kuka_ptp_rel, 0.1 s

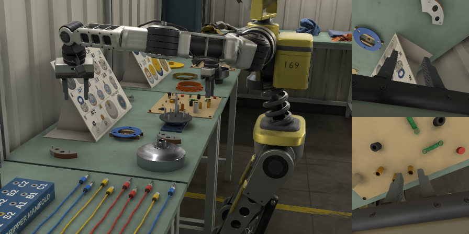R joints 49 88 -67 139 -105 79 -118, 267 -308 49, 0 0 -100, -18 -98 0, 29. L joints 104 47 -106 64 -66 79 -51, 568 320 174, 12 -25 -96, 90 43 0, 48. Torso joints 431. Base. Camera -89 1574 560, 25 -92 -31, -96 -27 3

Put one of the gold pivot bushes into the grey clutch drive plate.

L: PTP_REL {A1 -0.88, A2 0.39, A3 -0.02, A4 -1.47, A5 -0.07, A6 -1.52, A7 2.01}
